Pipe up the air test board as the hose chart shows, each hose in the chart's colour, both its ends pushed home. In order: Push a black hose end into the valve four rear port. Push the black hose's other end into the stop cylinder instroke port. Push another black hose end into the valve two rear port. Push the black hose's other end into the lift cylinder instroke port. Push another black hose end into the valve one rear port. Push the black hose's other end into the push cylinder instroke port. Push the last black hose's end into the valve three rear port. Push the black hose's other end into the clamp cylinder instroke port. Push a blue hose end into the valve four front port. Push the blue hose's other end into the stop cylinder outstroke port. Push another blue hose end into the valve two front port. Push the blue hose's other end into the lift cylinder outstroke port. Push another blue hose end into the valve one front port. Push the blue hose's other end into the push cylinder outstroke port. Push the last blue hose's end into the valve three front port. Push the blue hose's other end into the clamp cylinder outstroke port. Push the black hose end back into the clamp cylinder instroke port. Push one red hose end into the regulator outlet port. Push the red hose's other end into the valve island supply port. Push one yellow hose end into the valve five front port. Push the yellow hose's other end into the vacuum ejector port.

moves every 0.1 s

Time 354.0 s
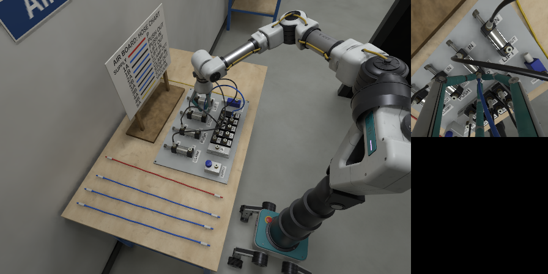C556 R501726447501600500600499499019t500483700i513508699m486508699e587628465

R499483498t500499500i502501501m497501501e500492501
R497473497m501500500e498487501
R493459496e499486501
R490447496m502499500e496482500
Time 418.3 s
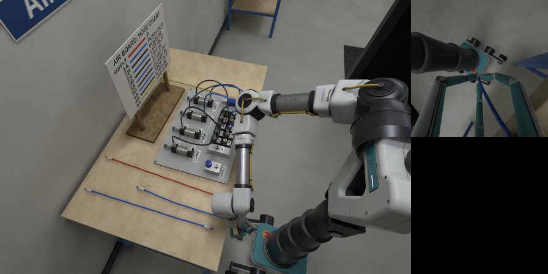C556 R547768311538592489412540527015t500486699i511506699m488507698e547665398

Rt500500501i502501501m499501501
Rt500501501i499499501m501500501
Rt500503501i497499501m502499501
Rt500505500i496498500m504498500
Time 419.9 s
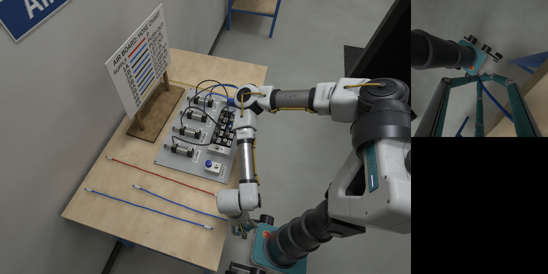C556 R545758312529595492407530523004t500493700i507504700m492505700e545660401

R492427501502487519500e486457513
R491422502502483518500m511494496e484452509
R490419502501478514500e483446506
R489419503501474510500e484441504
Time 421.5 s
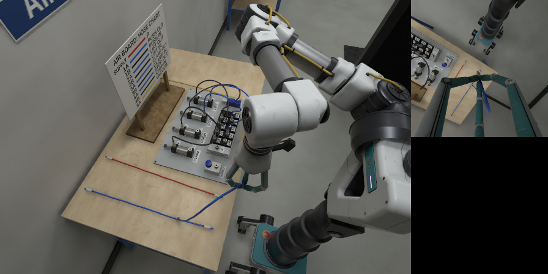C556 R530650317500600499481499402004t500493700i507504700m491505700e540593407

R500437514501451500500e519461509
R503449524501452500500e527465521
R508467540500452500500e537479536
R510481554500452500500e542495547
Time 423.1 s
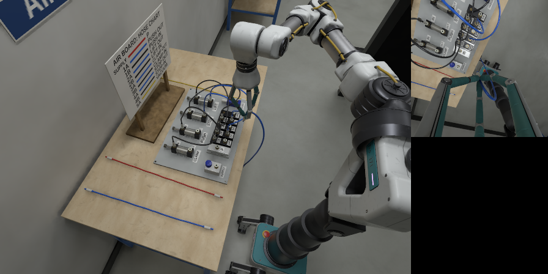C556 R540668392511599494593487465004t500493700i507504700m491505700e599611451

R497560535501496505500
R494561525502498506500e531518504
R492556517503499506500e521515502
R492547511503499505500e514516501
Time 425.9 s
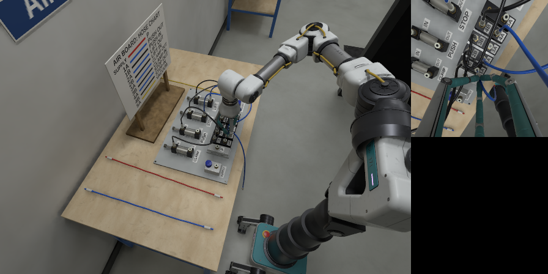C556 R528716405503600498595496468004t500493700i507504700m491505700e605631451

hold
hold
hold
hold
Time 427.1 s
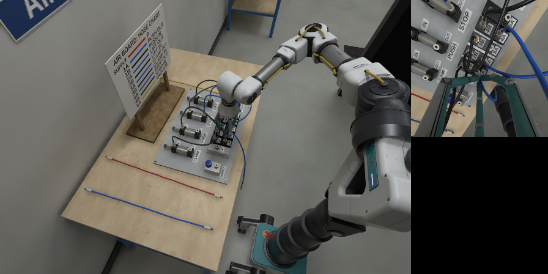C556 R527719406503600498594496467004t500493700i507504700m491505701e604632451

R501507497
R501506496
R501505497
R501504497
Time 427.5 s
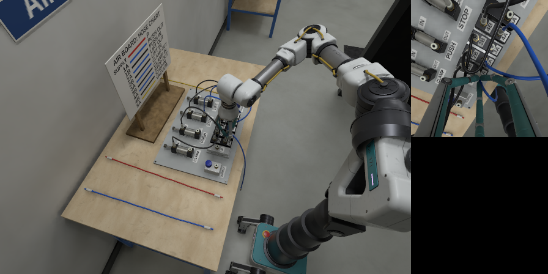C556 R528722406503600498595496468004t500493700i507504700m491505700e604633451

R501503497
R501503498
R499503500
R498502502
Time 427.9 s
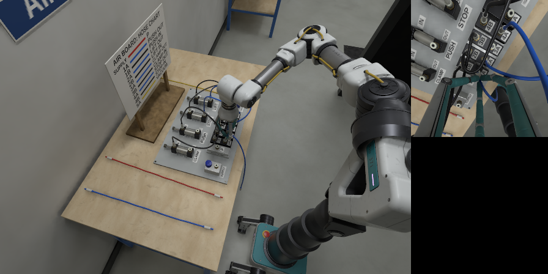C556 R527723406503600498595497468004t500494700i507505700m491506700e604633450

R497502503
R496503504
R497504503
R499506502
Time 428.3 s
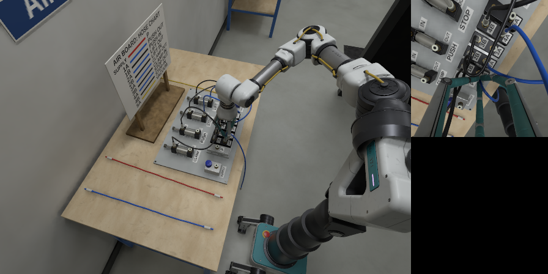C556 R526723407503600498595496468003t500494700i507504700m492506700e603634450

hold
hold
hold
hold
R501506499
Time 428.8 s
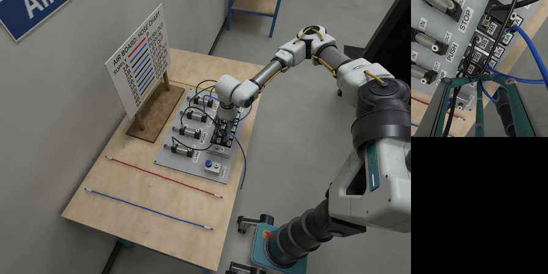C556 R526723407503600498595497468003t500494700i507504700m492506700e603634450

R501509499t500514494i481489491m519488491
R501512499t500523490i471482484m530482485
R501514500t500524489i470482483m531481483
R502516500t500523490m531481484
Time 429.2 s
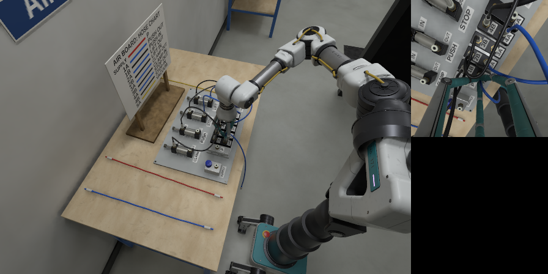C556 R526725407503600498595497468002t500495699i505503699m492506699e603634450

R501515500t500524489i470483484m532480483
Rt500524489i469482483m533479483
Rt500525488i468481482m534478482
Rt500526488i467480481m535478481
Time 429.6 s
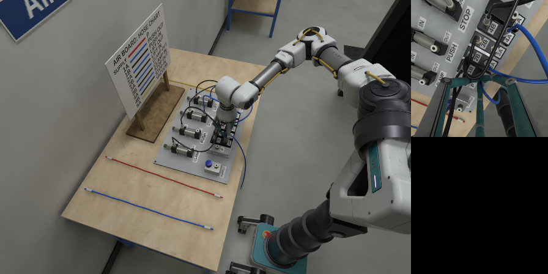C556 R526725407503600498595497468001t500495698i505503698m492507699e603635450

Rm536478481
R501515499
Ri467480482
R501512499t500522490i470482484m532479484
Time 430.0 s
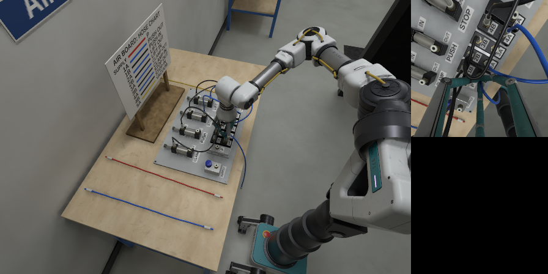C556 R526725407503600498595497468001t500496698i505503698m492507698e603635450

R501507499t500509496i486491493m517488493
R501504499t500493500i503501499m500498499
R501502500t500488501i510506501m493502501
R501499500t500487502i511507502m492503501
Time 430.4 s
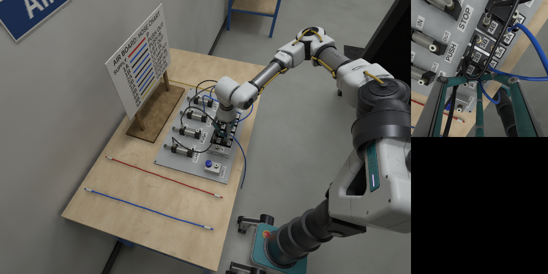C556 R526726407504600498595496468015t500486699i511506698m488507699e603635450

R501496500t500490502i510507503m493503502
R499489500t500494501m498501500
R494480503i504502501
R488467507i502501500m501500500e497485502
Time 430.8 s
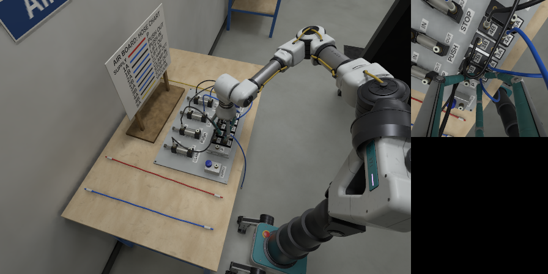C556 R525722408503600498595496468027t500480700i518511700m484509699e603634450

R483454511
R478441514t500500501i500500499
R477432515i498499499
R479425513500501500500t500492500i503501500m495503500
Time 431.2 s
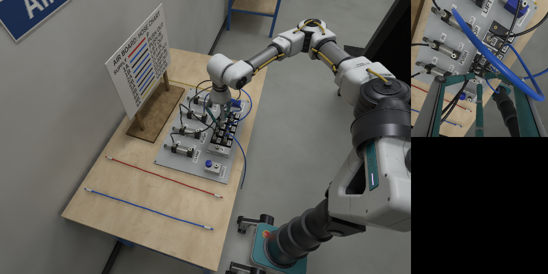C556 R517703413503600498594497467026t500480701i518511699m484509700e600627451

R485421508i503501500
R498427501500504500500t500497499
R512438494501510500500t500502500e507478503
R527457487501519500500e517481504
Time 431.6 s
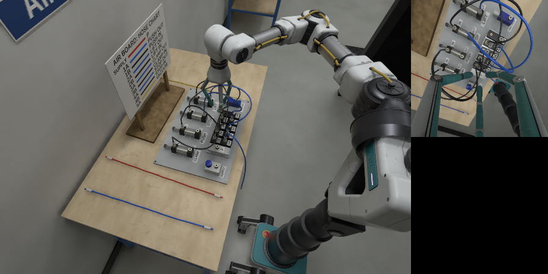C556 R516681414502600498593497463036t500475700i521512699m480512700e598620451

R540478481501530500500
R550497478501539498500
R556510476500544496500
R557520478499547492500t500504499i497498499m504498499
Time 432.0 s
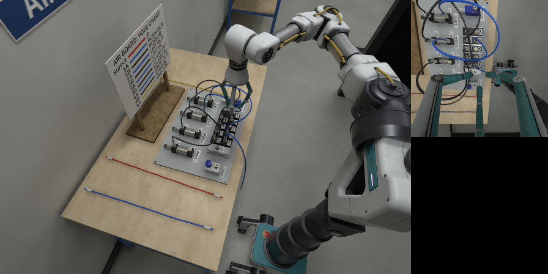C556 R534678407503600498566496425035t500476700i521512699m480512700e608617453

R557529482497549487500t500511497i487493496m513492496
R554539489496550484500t500504499i496498499m504497499
R552550497496550483500t500497501i503502501m496502501
R551559503498550484500
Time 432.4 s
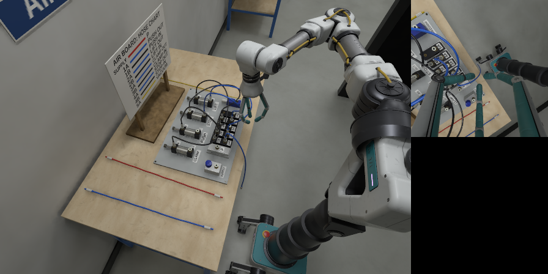C556 R553692403517598488511486402027t500480699i517510698m483509699e620619453

R550564507500550486500
R549566509502549488500
R548567509504548491500i500500501
R542568507505546494500t500501500m501500500
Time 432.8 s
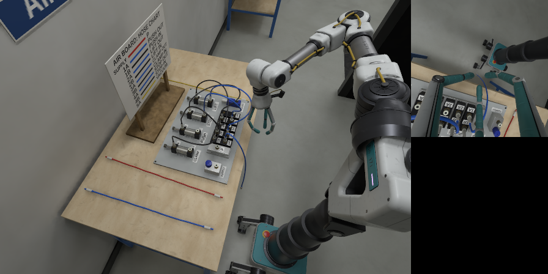C556 R569715406521595478453490412030t500478699i519511699m481511699e635621452

R534569504507542498500t500508497i491495497m509495497
R524569500508539502500t500502500i498499500m501500501
R515570497510535505500t500505499i493496498m506497499
R509570494512533509500t500497502i503502502m497502502
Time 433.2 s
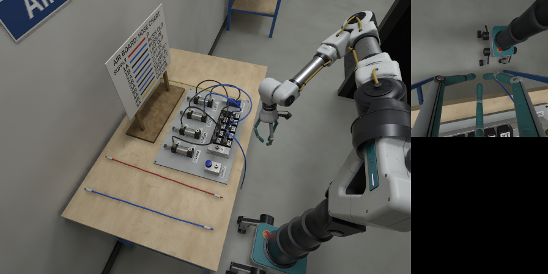C556 R576740407510598481419497441017t500484698i512507698m487508698e642621450

R506570491513531512500
R505569489514531514500t500497501e486527500
R504569488514530515500
R503564487511528514500i501500500
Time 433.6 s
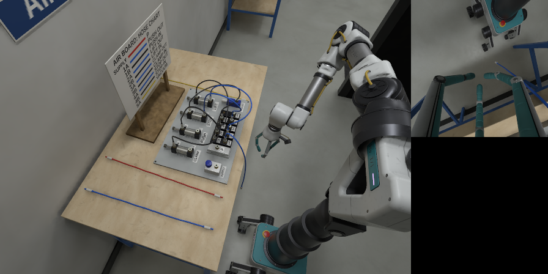C556 R577764406492600497404491473025t500481700i516510700m483510700e637630450

R502557488508524512500
R501544491504519509500
R501529495502513506500
R500515497501507504500
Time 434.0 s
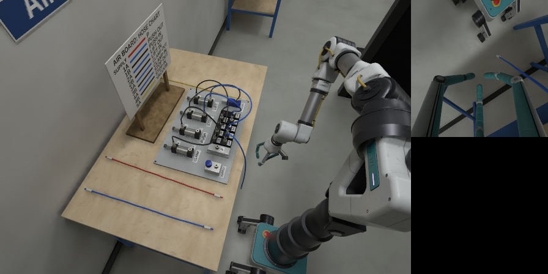C556 R577779404483598505402483493026t500481700i517510700m483510700e632643448

hold
hold
hold
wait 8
R495506493500501500500
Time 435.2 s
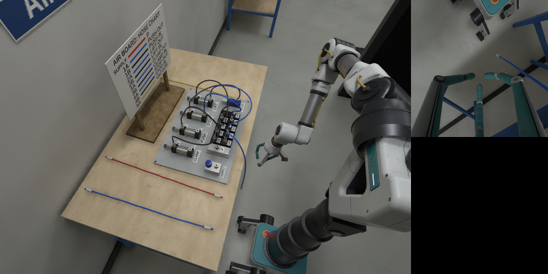C556 R577780404482598505402482494026t500481700i517510700m483510700e632645448

R489514487
R482525477500503500500e476531491
R477533471499503500500e469538487
R474540466499504500500
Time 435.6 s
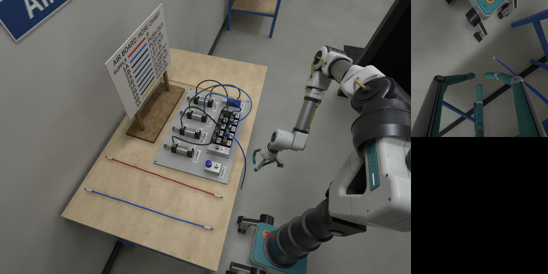C556 R572787398482598505402482497026t500481700i517510700m483510700e625654445

R472543464499504500500
R473544465500504500500
R476542469500504501500
R482537477
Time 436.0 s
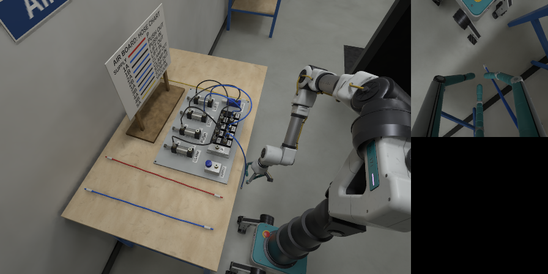C556 R562802386482598505402482502026t500481700i517510700m483510700e614670437

R488531485e485523481
R493521492
R497513496500500500500
hold
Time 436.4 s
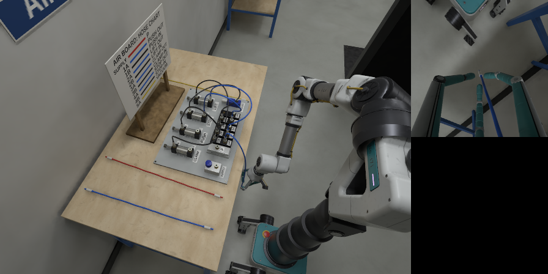C556 R559811383481598506402481503026t500481700i517510700m483510700e609677431

hold
hold
R500499499
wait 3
R498502500
R496507501
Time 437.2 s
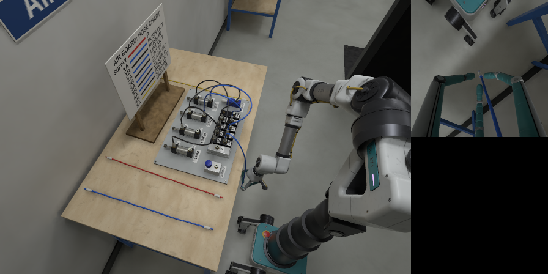C556 R558812383482598506402481503026t500481700i517510700m483510700e609677431

R493512501
R492515501
R491514501
R493513502t500503500i497498500m503498500
